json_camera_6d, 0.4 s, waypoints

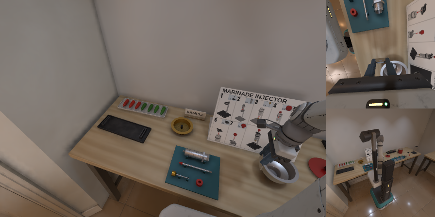R 385 187 559, -10 72 68, 38 -61 70, 28. Base. Head 16 43. Camera 693, 0 -73 -68
{"arm": {"position": [0.385, 0.187, 0.559], "rotation": [-0.919, -0.332, 0.211, 0.379, -0.606, 0.700], "gripper": 0.028}, "base": [0.000, 0.000, 0.000], "head": [0.274, 0.750]}

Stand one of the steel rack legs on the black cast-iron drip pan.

{"arm": {"position": [0.252, 0.136, 0.614], "rotation": [-0.955, -0.259, 0.143, 0.281, -0.642, 0.714], "gripper": 0.000}, "base": [0.000, 0.000, 0.000], "head": [0.274, 0.750]}
